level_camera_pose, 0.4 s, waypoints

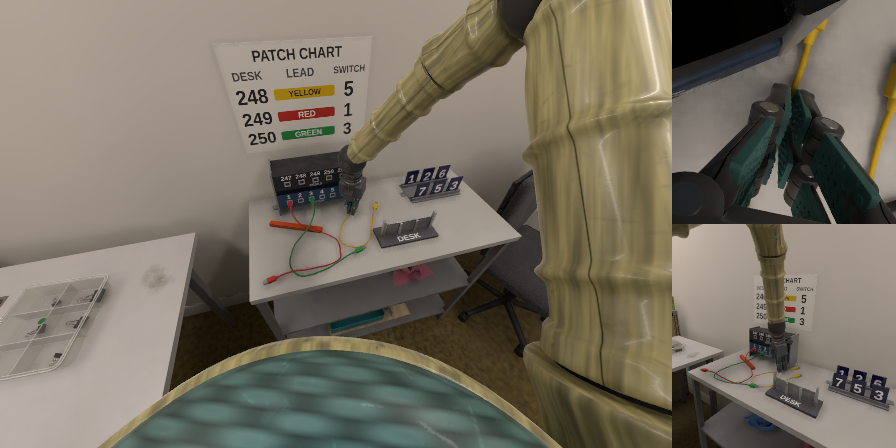R 63 587 630, 6 99 16, 92 0 -39, 4. Camera 609, 0 73 68, 100 0 0
R516647407506599516592500461004

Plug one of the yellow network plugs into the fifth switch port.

R515646401506599516592500461000
